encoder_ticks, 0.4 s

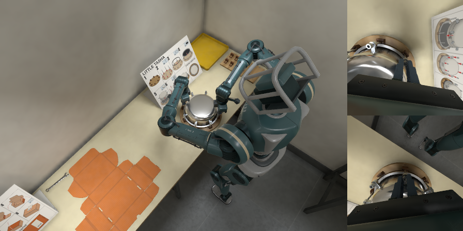R joints 87 17 -106 119 79 -77 -129, 302 -18 102, 0 -1 -100, -79 61 0, 10. L joints 79 26 -91 83 80 -83 128, 504 104 102, 0 1 -100, 94 -35 0, 10. Torso joints 474. Base. Camera -118 605 1381, 40 -27 -88, -65 -76 -6
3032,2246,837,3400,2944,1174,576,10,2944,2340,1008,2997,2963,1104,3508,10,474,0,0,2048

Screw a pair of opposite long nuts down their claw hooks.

2994,2258,875,3403,2924,1136,1165,0,2957,2339,989,2995,2976,1117,2915,0,473,0,0,2048
